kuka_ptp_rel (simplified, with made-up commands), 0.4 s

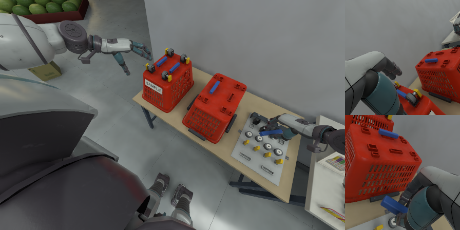R joints 13 60 -11 123 63 -62 -2, 526 -314 258, 0 2 -100, 81 59 1, 14, tips 22 39 153, 29 73 154, 6 73 155. L joints 84 105 -89 123 140 -25 -63, 481 430 417, 31 -29 -91, -68 60 -42, 119, tips 21 14 152, 30 -130 154, 6 -130 154. Torso joints 553. Base. Camera 107 30 810, 43 23 -87, 47 -88 0

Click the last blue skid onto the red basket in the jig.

R: PTP_REL {A1 17.20, A2 -7.29, A3 -9.47, A4 -4.94, A5 7.63, A6 -9.52, A7 -11.89}
R: GRIP(0.0)
L: PTP_REL {A1 0.05, A2 0.06, A3 0.08, A4 0.05, A5 0.00, A6 -0.02, A7 0.03}
